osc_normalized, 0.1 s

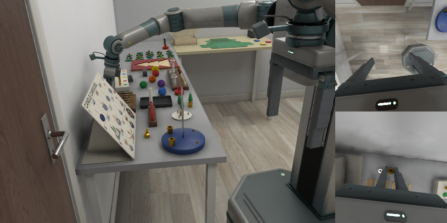R 790 -382 41, 24 -4 -97, -16 -99 0, 23. L 415 441 260, 0 0 -100, 0 -100 0, 128. Base. Camera 766 892 541, -18 -89 -42, -97 22 -4

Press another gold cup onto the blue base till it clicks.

[-0.057, 0.070, 0.113, 0.000, 0.000, 0.000, 1.00, 0.000, 0.000, 0.000, 0.000, 0.000, 0.000, -1.00, 0.000, 0.000, 0.000]
